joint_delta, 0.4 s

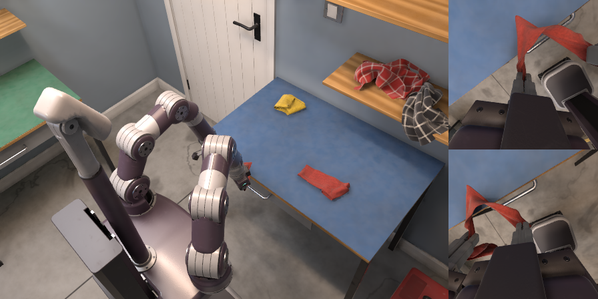R joints -35 37 30 88 -20 15 70, 441 53 792, 20 4 -98, -28 -96 -10, 2. L joints 3 28 42 92 47 10 -96, 470 185 784, 21 -11 -97, -71 -70 -8, 6. Torso joints 661. Base. Camera -147 -601 2066, 40 51 -76, 71 -70 -9

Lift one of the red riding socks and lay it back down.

R498500496512518514480498 L504491503515495501499498 B484500500
